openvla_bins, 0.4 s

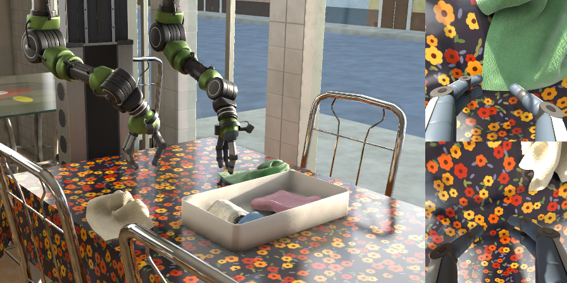R -194 58 1773, -1 96 26, -91 10 -40, 42, tips 0 -30 145, 12 29 147, -12 29 146. L 46 75 1932, -2 96 26, 30 26 -92, 46, tips 0 32 145, 12 -31 147, -12 -31 146. Base. Camera 1391, 2 -96 -26

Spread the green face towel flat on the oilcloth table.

128 128 128 128 128 128 85 128 128 128 128 128 128 128 128 128 128 134 129 128 128 128 94 128 128 128 128 128 128 128 128 128 128 128 128
